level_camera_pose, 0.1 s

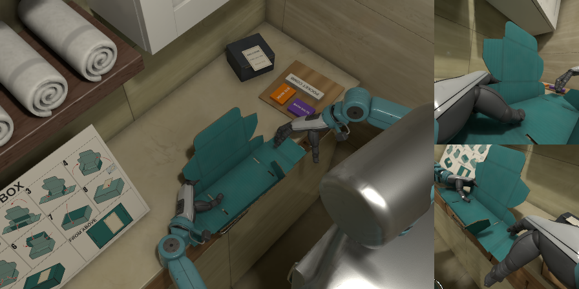R 179 1112 678, -18 93 -33, -88 0 48, 96, tips 16 -12 123, 21 106 124, 5 106 126. L -61 1134 578, 66 49 57, 43 39 -82, 47, tips 28 -17 123, 21 -78 125, 4 -78 126. Base. Camera 2010, -3 84 54, 100 4 0
R545778420482593467412500548096t500500500i500500500m500500500 L485783394566549557543539418047t500500500i500500500m500500500 B500500500

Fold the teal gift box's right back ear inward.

R541778425482593467412500548096t500501500 L485788394564552557541540418058t468512496i501502500
